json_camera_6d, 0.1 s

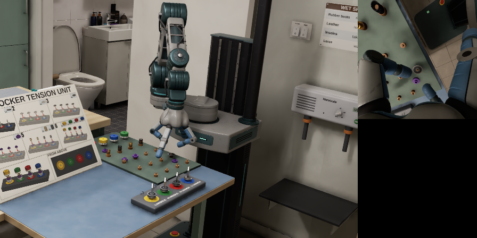R -26 110 1866, -9 95 29, 92 19 -33, 38, tips 0 -28 127, 124 0 138, 0 28 128, -124 0 139. Base. Camera 722, 9 -95 -31
{"arm": {"position": [-0.026, 0.110, 1.866], "rotation": [0.370, -0.240, 0.897, 0.924, 0.191, -0.330], "gripper": 0.038, "thumb": [0.000, -0.028, 0.127], "index": [0.124, 0.000, 0.138], "middle": [0.000, 0.028, 0.128], "ring": [-0.124, 0.000, 0.139]}, "base": [0.000, 0.000, 0.000]}

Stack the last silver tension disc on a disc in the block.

{"arm": {"position": [-0.027, 0.117, 1.868], "rotation": [0.370, -0.240, 0.897, 0.924, 0.191, -0.330], "gripper": 0.038, "thumb": [0.000, -0.029, 0.127], "index": [0.123, 0.000, 0.139], "middle": [0.000, 0.028, 0.127], "ring": [-0.124, 0.000, 0.138]}, "base": [0.000, 0.000, 0.000]}
